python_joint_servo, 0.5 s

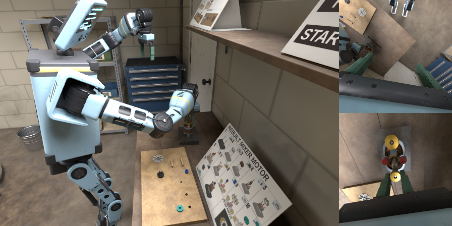R joints 65 25 -45 73 51 -106 145, 551 -240 956, 0 0 -100, 91 -41 0, 24. L joints 121 7 -73 71 -74 115 -109, 432 11 1317, 0 0 -100, 0 100 0, 110. Torso joints 512. Base. Camera -54 -992 1547, 46 74 -48, 84 -54 -2
right.servo_j([1.138, 0.434, -0.778, 1.281, 0.893, -1.842, 2.523])
right.gripper.move(0.024)
left.servo_j([2.109, 0.114, -1.269, 1.233, -1.293, 2.008, -1.901])
left.gripper.move(0.110)
torso.move(0.512)
base.move(0.000, 0.000, 0.000)

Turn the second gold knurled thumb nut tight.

right.servo_j([1.135, 0.433, -0.775, 1.282, 0.890, -1.843, 2.534])
right.gripper.move(0.039)
left.servo_j([2.110, 0.114, -1.268, 1.233, -1.293, 2.008, -1.901])
